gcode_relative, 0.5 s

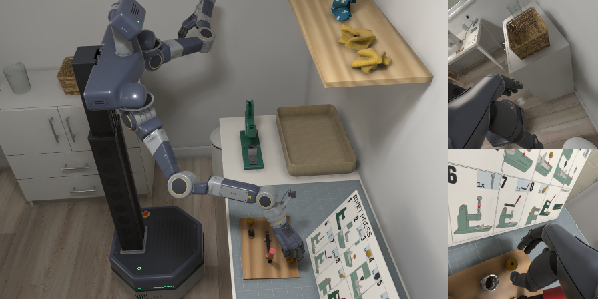R 600 -574 66, 0 0 -100, 62 -79 0, 40, tips 15 19 125, 24 74 126, 6 74 125, -10 40 66, -22 39 59. L 254 696 288, 5 13 -99, 98 17 7, 96, tips 15 12 123, 21 -106 124, 4 -106 125, -13 -107 122, -28 -104 102. Base. Camera 360 -1492 1359, 2 76 -65, 100 -5 -3

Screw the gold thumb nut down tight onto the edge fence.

T1 G91 G1 X-0.4 Y-0.9 Z-36.0 A0.0 B0.1 C-0.5 S40.1
